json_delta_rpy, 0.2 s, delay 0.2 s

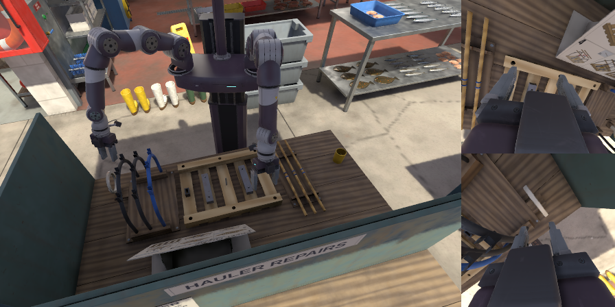R 475 -468 231, 25 -6 -97, -14 -99 3, 44. L 545 242 204, 32 2 -95, 46 -88 14, 85. Base. Camera 1114 207 1033, -65 -11 -75, -11 99 -5

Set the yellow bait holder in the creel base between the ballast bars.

{"right": {"position": {"x": -0.3, "y": 0.6, "z": -0.2}}, "left": {"position": {"x": -10.1, "y": 48.5, "z": -0.8}, "rotation": {"roll": 0.1, "pitch": -1.7, "yaw": -0.2}}}
